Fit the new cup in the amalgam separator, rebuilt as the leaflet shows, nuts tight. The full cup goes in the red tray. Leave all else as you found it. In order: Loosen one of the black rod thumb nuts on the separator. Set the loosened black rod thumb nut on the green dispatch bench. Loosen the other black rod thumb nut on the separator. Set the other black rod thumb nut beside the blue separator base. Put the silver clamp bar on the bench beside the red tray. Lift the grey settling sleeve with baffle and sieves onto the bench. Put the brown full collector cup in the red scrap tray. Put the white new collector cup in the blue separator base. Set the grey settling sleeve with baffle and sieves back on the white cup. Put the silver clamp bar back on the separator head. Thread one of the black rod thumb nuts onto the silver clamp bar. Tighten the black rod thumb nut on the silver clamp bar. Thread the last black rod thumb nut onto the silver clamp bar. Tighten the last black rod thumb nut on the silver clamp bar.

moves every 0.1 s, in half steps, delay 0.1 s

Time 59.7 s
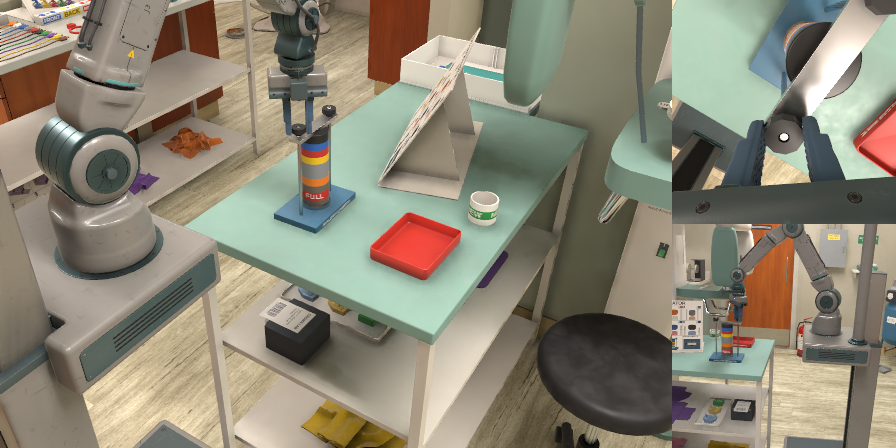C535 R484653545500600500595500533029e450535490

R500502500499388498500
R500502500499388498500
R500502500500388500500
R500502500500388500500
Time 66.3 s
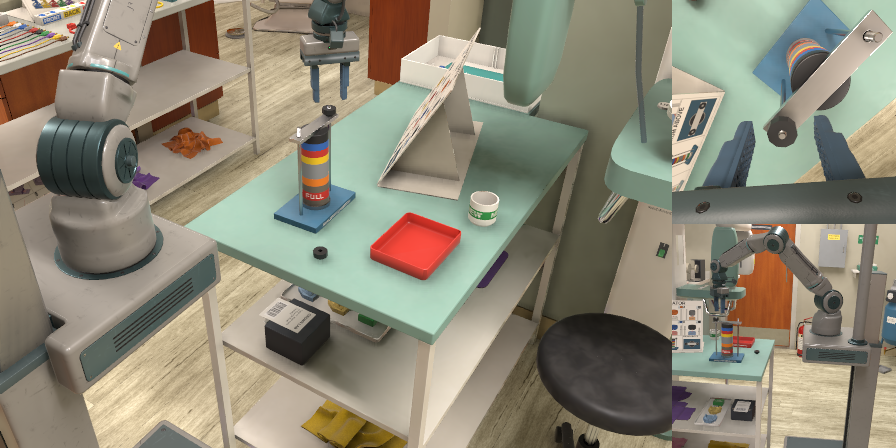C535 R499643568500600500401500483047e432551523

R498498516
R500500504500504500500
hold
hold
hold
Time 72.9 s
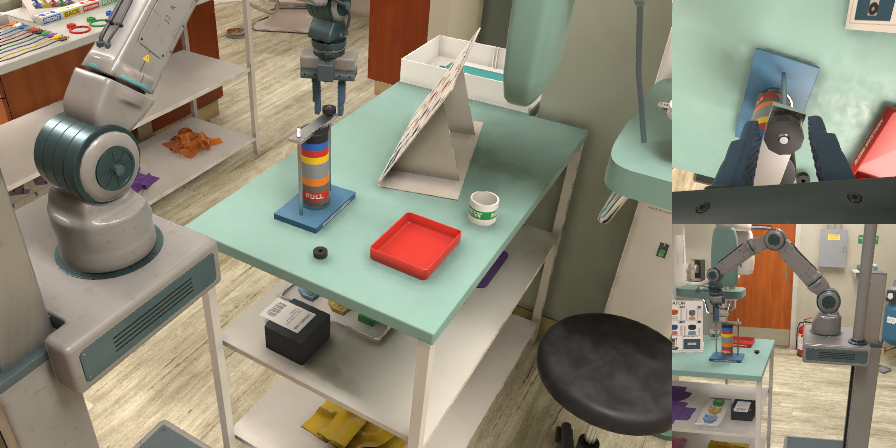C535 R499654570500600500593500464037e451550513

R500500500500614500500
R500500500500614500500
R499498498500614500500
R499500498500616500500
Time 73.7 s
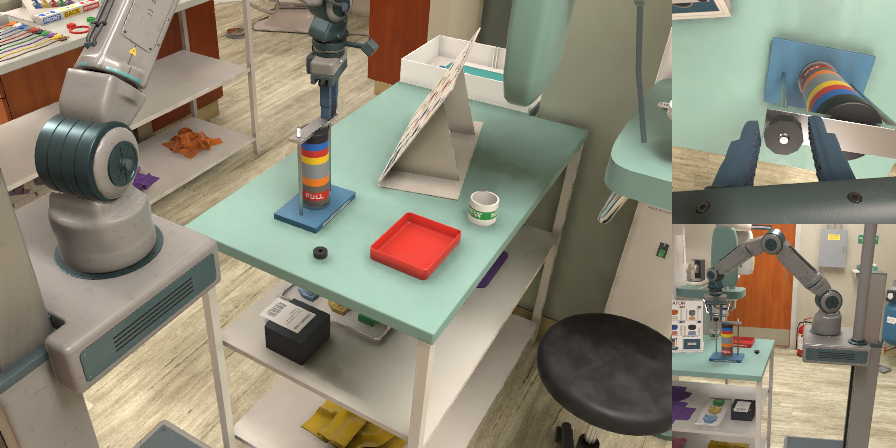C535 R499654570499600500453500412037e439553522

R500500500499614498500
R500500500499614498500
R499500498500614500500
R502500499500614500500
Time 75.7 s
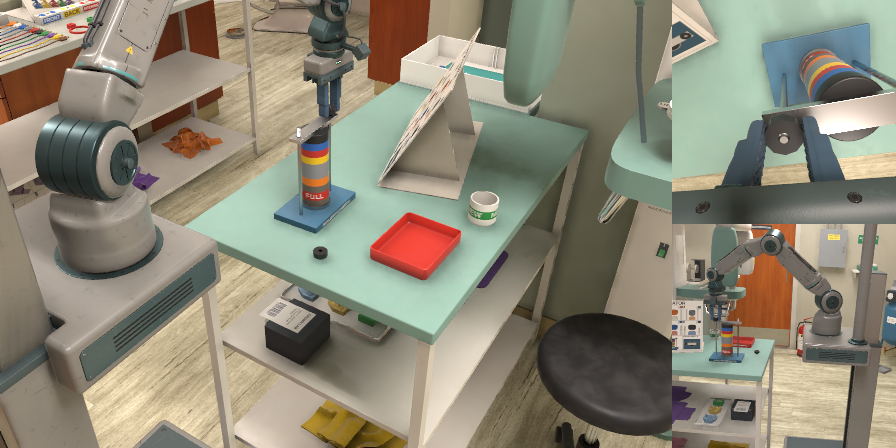C535 R499653570500600500449500414028e440552522

R500500500498382501500
R500500500498384501500
R499500498498384501500
R499500498498384501500
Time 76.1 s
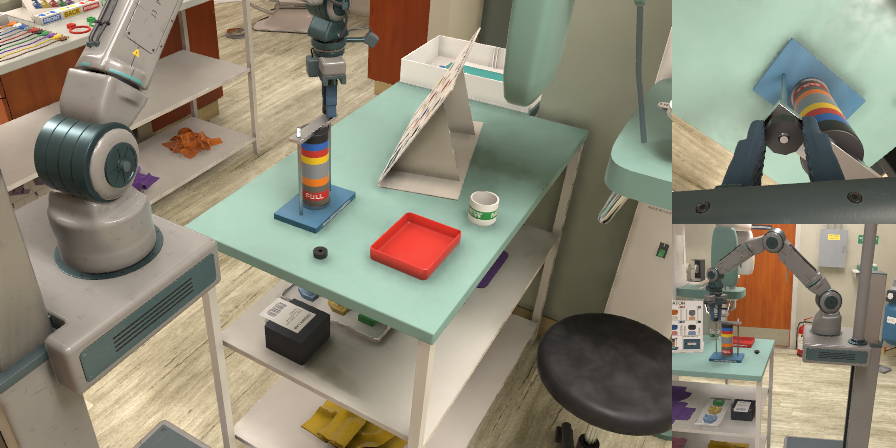C535 R499653570500600500542500409028e447550516

R499500498498382501500
R499500498498382501500
R499500498498384501500
R499500498498384501500
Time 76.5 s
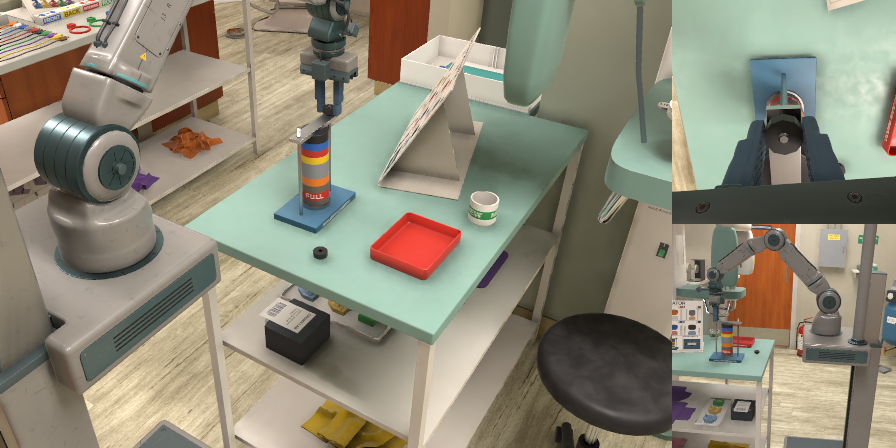C535 R499653571500600500596500472028e453549511

R500500500498384501500
R500500500500382500500
R500500500500382500500
R502500499500384500500e521502482
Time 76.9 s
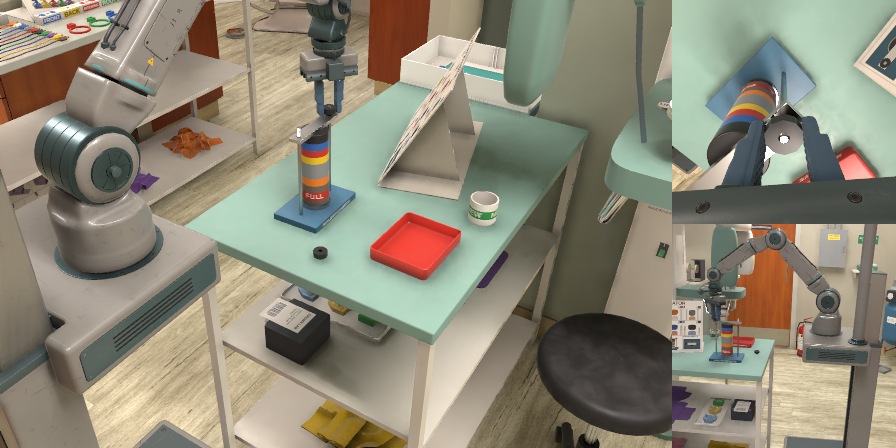C535 R499653570500600500584500555028e459549507

R502500499500384500500
R502500499500384500500
R502500499500384500500
R502500499500390500500
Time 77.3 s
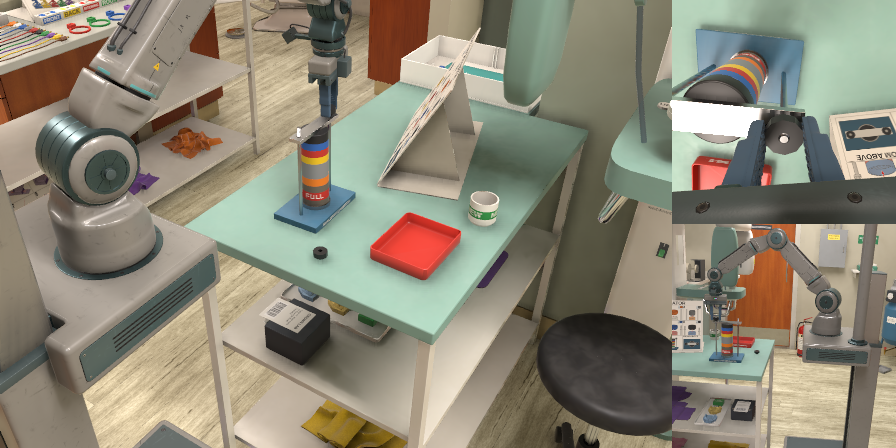C535 R499653570500600500514500599028e464550503

R502500499500430500500
R502500499500474500500
hold
hold
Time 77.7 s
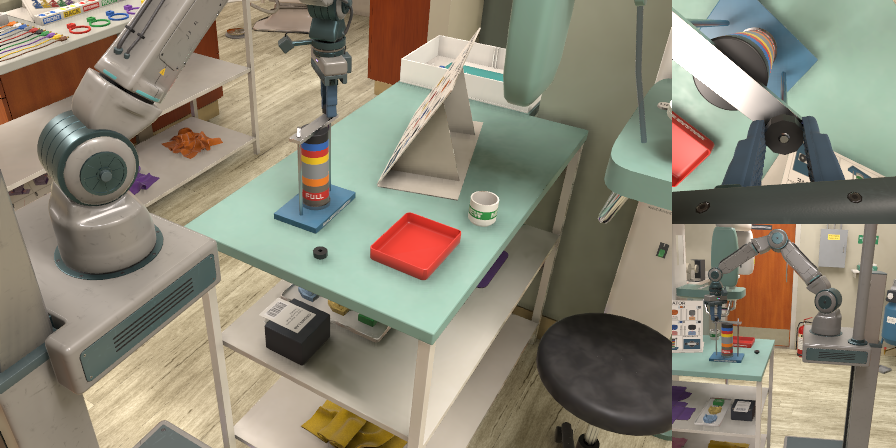C535 R499653570500600500472500596028e467551501

R502500499500548500510
R502500499500596500500
R500500500500618500500
R498500501500618500500
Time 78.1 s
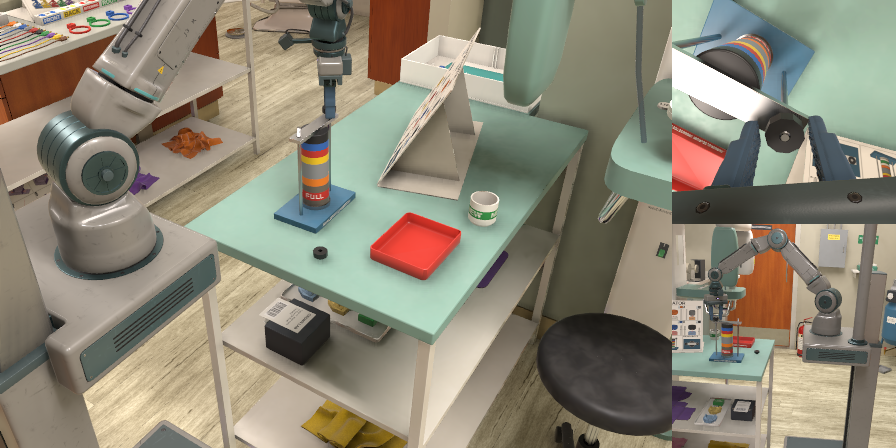C535 R500653570500600500515500599038e463550504

R498498501500618500500
R500498500500618500500
R500500500500616500500
R500502500500616500500
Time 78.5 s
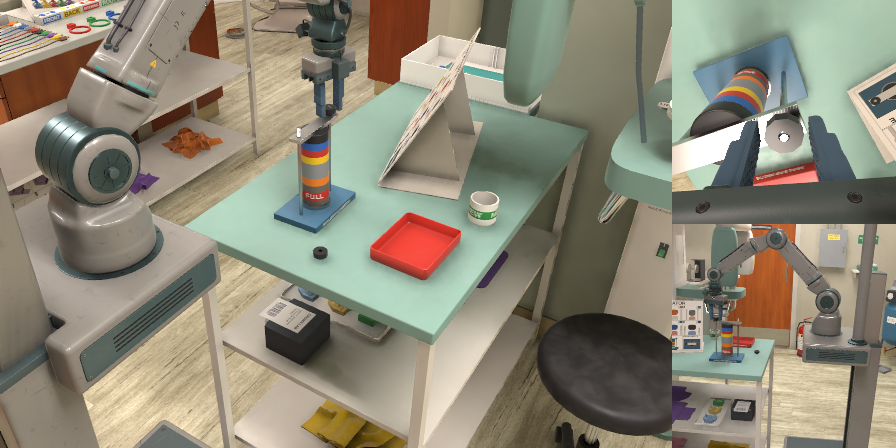C535 R499653570500600500579500561038e458549507

R500500500500618500500
R500500500500618500500
R500500500500616500500
R500500500500616500500
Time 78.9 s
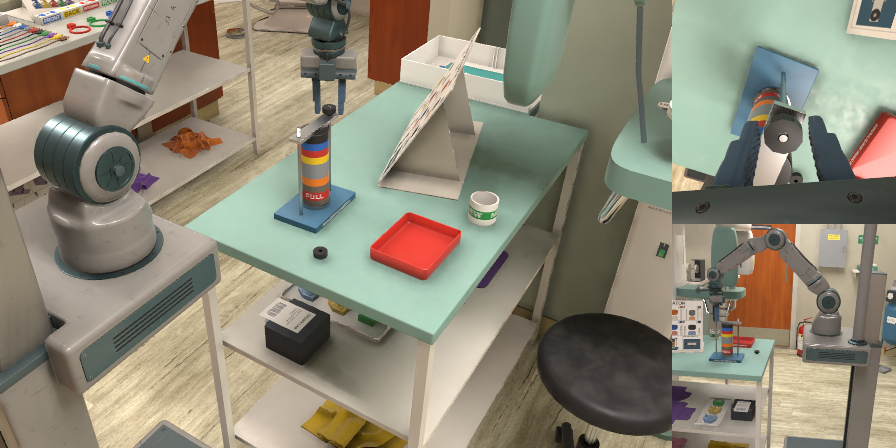C535 R499653570500600500595500469038e451549512

R500500500500616500500
R500500500500616500500
R500500500500616500500
R500500500500616500500
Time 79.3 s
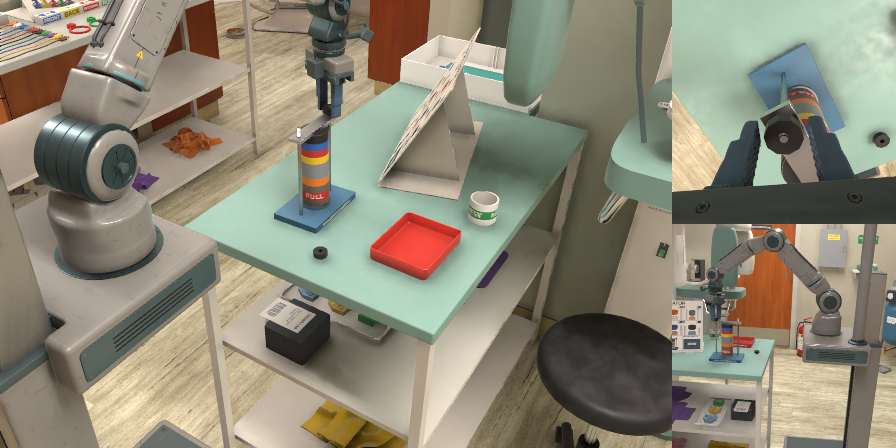C535 R499653570500600500549500413038e447550516

R500500500500618500500e466510528
R500500500500618500500
R498500501500616500500
R499500498499616498500
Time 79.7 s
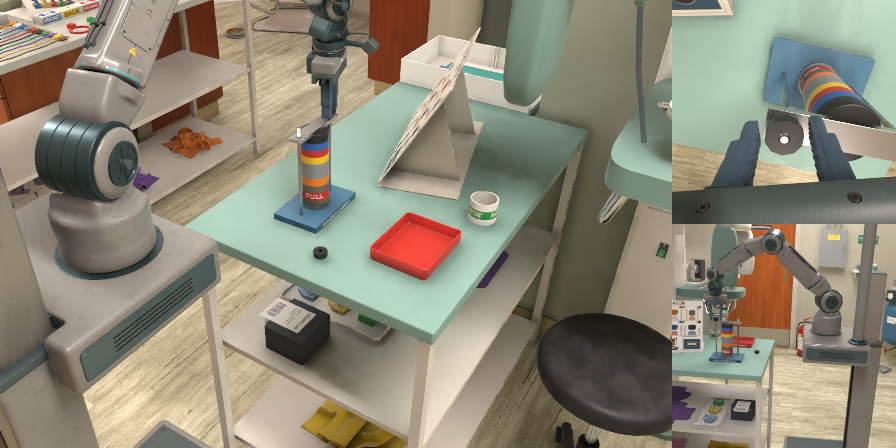C535 R499653571499600500456500410038e439553522

R501500497499616498500
R500500500502616499500
R500500500502616499500
R500500500500618500500
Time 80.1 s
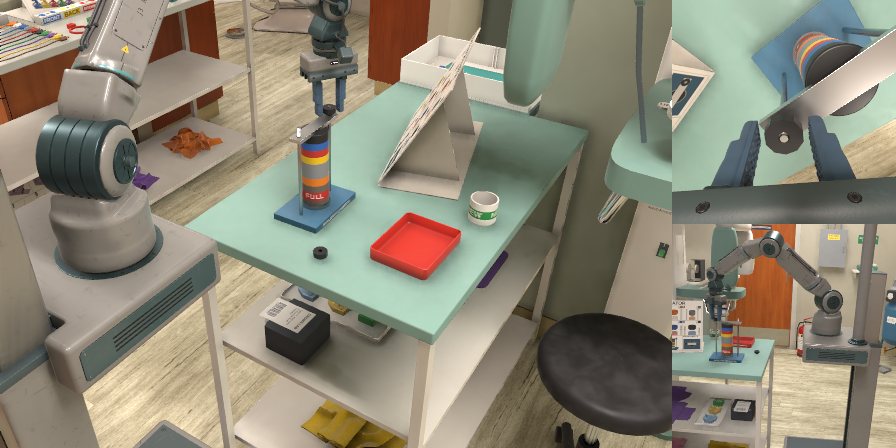C535 R499653570500600501403500475038e434556527

R500500500500618500500
R500502500500608500480
R500500500500568500500
R500500500500526500500
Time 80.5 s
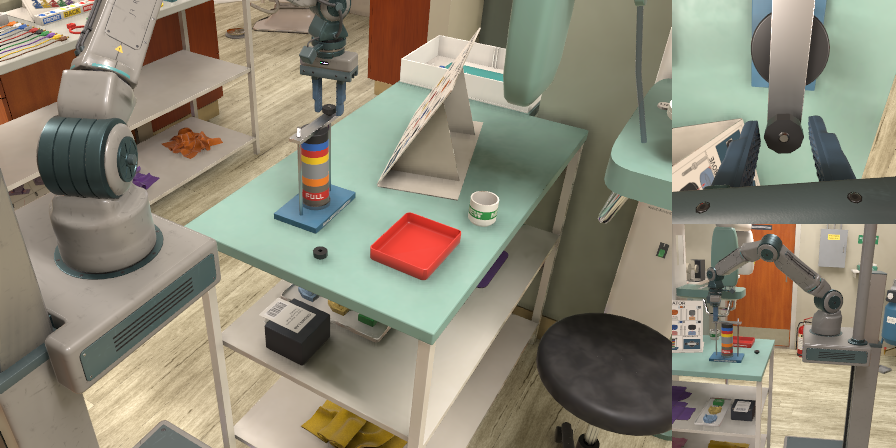C535 R499653570500600500414500552028e429560531

hold
R500500500500492500500
R500500500500450500500
R500500500500406500500
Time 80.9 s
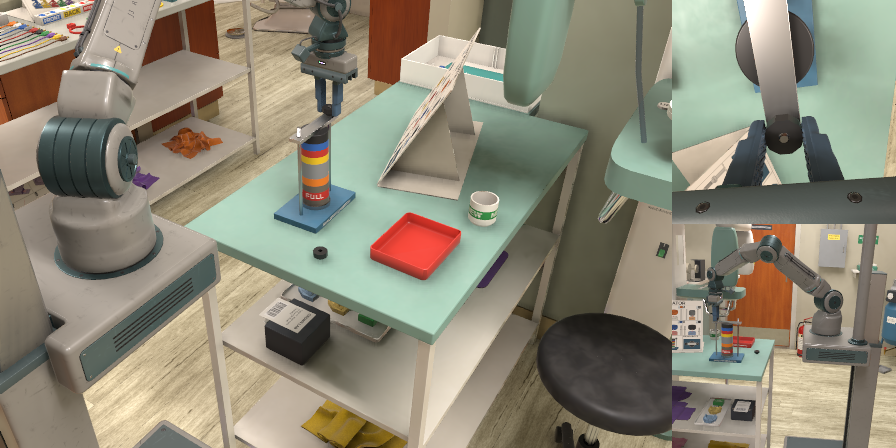C535 R499653570500600500414500551027e430559530

R500500500500386500500
R500500500500382500500
R500500500500380500500e522484480
R500500500500380500500
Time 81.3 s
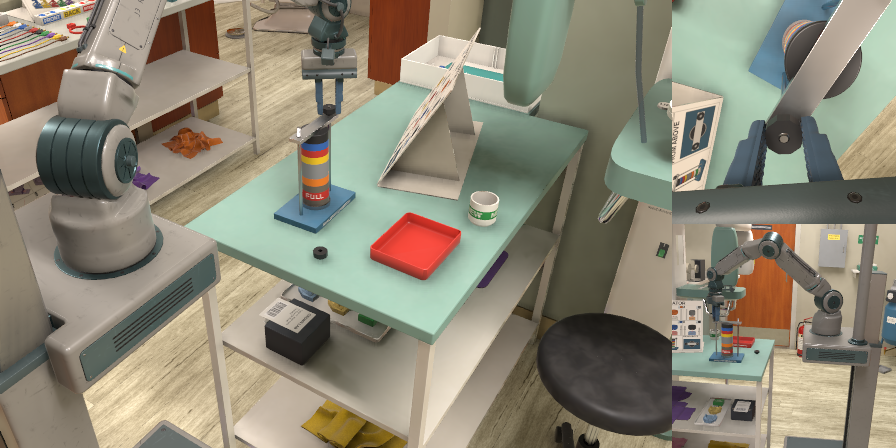C535 R499653570500600500404500471027e435555525

R500500500500382500500
R500500500500382500500
R500500500500380500500
R500500500500380500500
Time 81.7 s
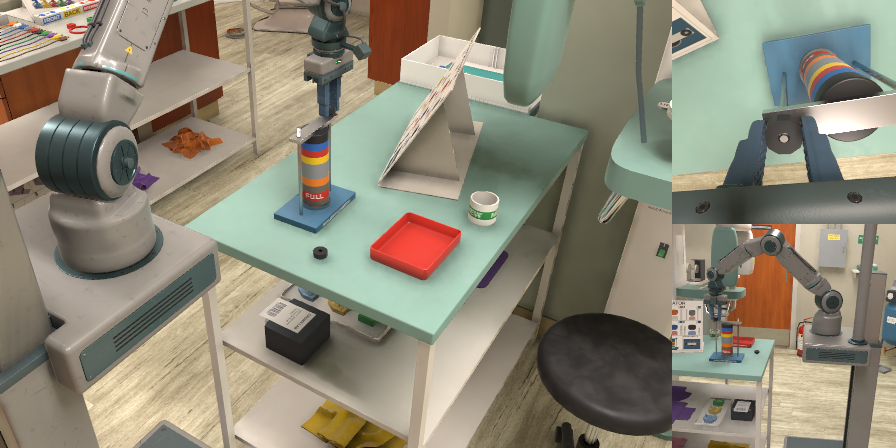C535 R499653570500600500461500408027e441552520

R500500500500380500500
R500500500500382500500
R500500500500382500500
R500500500500380500500
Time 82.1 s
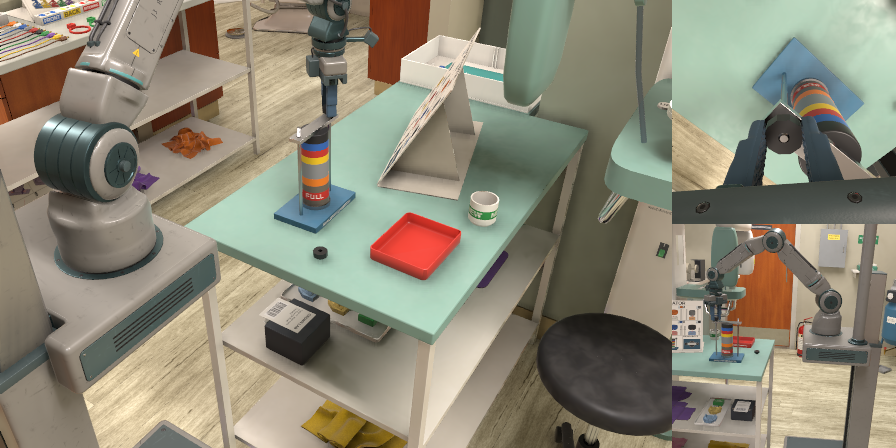C535 R499653570500600500546500411027e447550515

R500500500498380501500
R500500500498382501500
R500500500500382500500
R500500500499380498500
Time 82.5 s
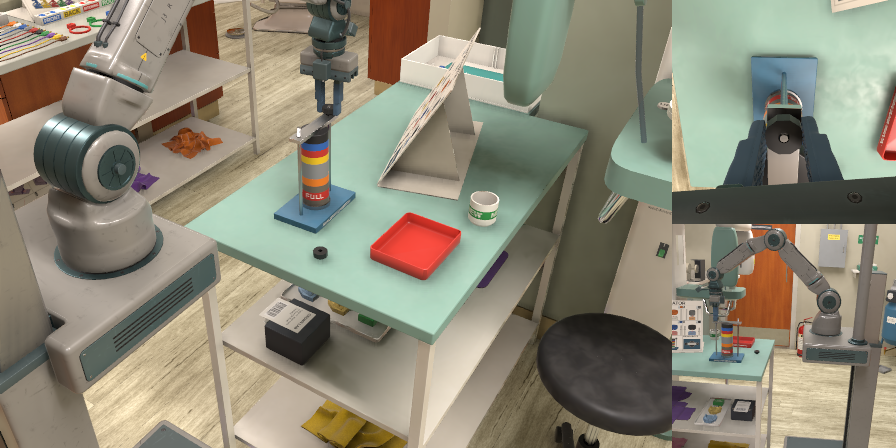C535 R499653570500600500598500478027e454549511

R500500500499380498500
R500500500500382500500
R502500499500382500500
R502500499500380500500
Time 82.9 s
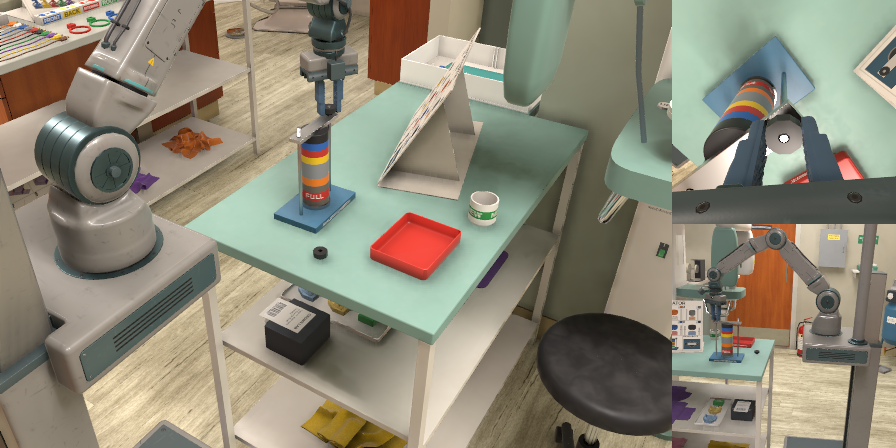C535 R499653570500600500579500561027e460549506

R500500500500380500500
R500500500500382500500
R500502500500382500500e523506483
R500502500500388500500
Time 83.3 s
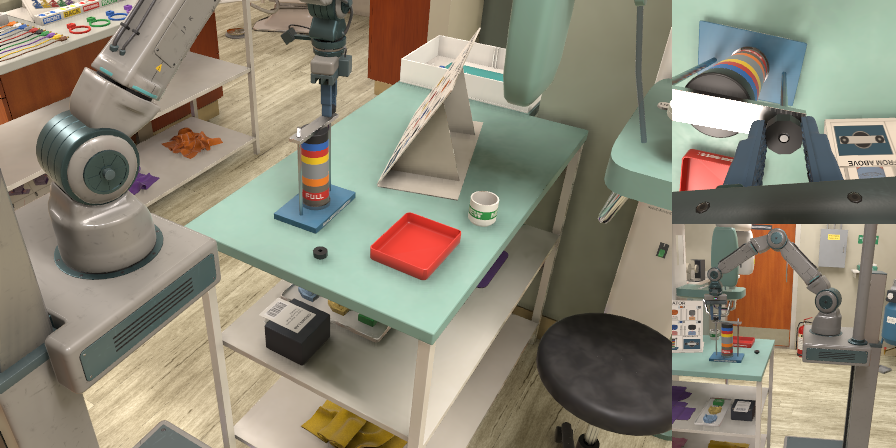C535 R499653570500600500504500600027e465551502

R500502500500430500500
R502502499500474500500
hold
hold
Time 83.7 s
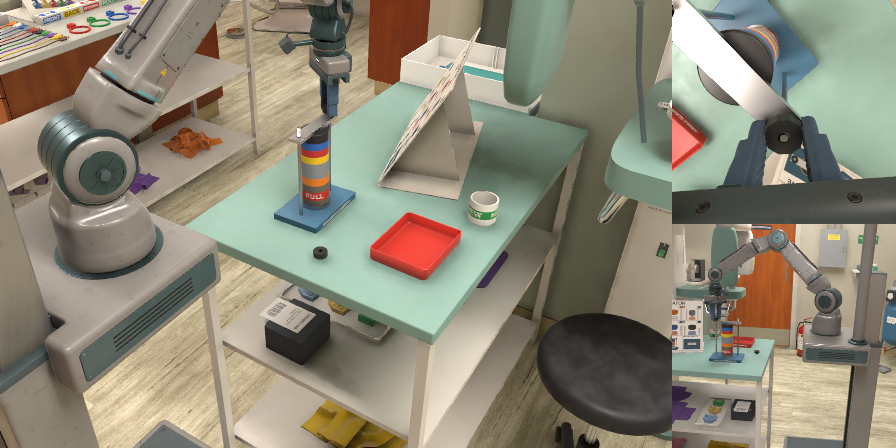C535 R499653570500600500462500593027e468551500

R500502500500550500511
R500502500500598500500
R500502500500618500500
R500498500500620500500
